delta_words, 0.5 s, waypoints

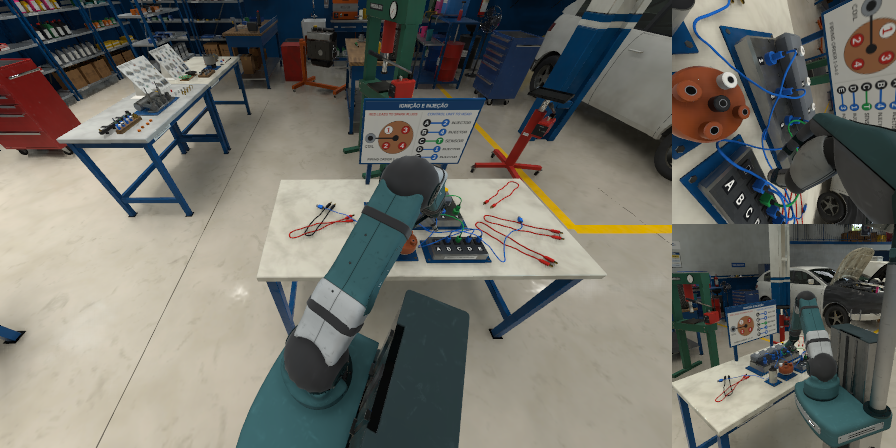R 384 683 640, 53 84 -11, -5 16 99, 6, tips 15 32 124, 15 62 125, 7 44 75. Base. Head -65 46. Camera 1626, 0 72 69, 100 0 0

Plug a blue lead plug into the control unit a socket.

R left 21 down 50 near 15 tipnear 2 tipleft 2 close 1t500500500i500500500m500500500 B500500500
